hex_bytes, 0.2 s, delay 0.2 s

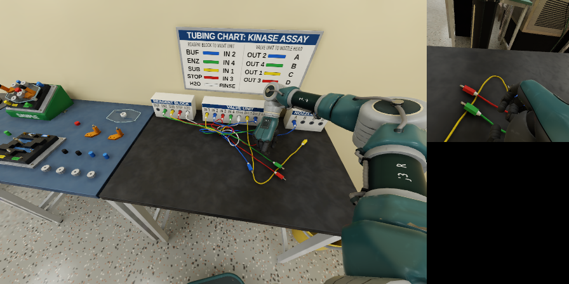R 226 480 408, 29 94 -17, -67 7 -74, 10, tips 18 29 106, 18 65 108, 6 43 74, -10 40 66, -21 39 59. Base. Head -12 46. Camera 525, 0 72 69, 100 0 0

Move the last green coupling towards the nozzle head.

800800800800800800E30800800800800800800800800800800800800800800800800800800800800
